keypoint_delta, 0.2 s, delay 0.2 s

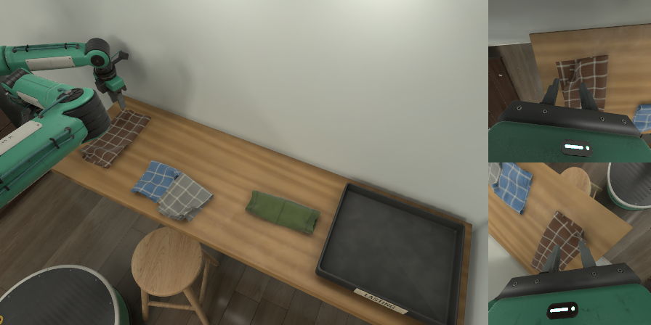R -552 826 725, 40 91 -12, -88 34 -32, 37. L -457 849 904, 1 100 0, 76 0 -65, 40. Base. Camera 927, 0 80 60, 100 0 0

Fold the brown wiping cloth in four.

R500500500500500500500501500 L507507501501500501497501497 B500500500
